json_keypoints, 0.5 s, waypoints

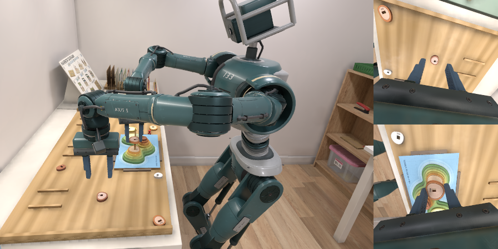R 442 14 106, 1 0 -100, 98 18 1, 38. L 527 270 133, 0 0 -100, 100 2 0, 47. Base. Camera 404 874 574, -17 -89 -42, -99 14 9
{"right": {"points": [441.6, 13.7, 226.2, 413.8, 8.9, 106.0, 470.9, 19.3, 106.4]}, "left": {"points": [526.7, 269.9, 253.1, 560.3, 270.1, 133.2, 493.6, 268.9, 133.0]}, "base": [0.0, 0.0, 0.000]}

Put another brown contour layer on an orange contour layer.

{"right": {"points": [442.1, 13.6, 216.5, 419.2, 9.8, 96.5, 464.7, 18.3, 96.5]}, "left": {"points": [526.5, 269.9, 252.8, 560.2, 270.1, 132.9, 493.5, 268.9, 132.7]}, "base": [0.0, 0.1, 0.000]}
